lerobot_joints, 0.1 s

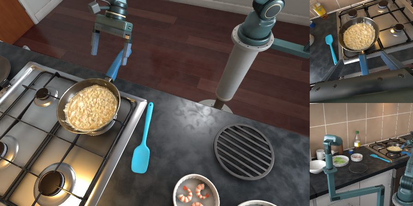R joints 55 40 78 -41 29 -27, 489 -406 149, 68 4 -73, 5 -100 0, 110. Camera 795 -27 601, -42 -29 -86, -48 87 -6
{"j1.pos": 54.9, "j2.pos": 39.5, "j3.pos": 78.0, "j4.pos": -41.1, "j5.pos": 28.8, "j6.pos": -26.7, "grip.pos": 100}

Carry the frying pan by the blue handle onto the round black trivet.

{"j1.pos": 54.8, "j2.pos": 39.6, "j3.pos": 78.1, "j4.pos": -41.0, "j5.pos": 28.7, "j6.pos": -26.8, "grip.pos": 64}
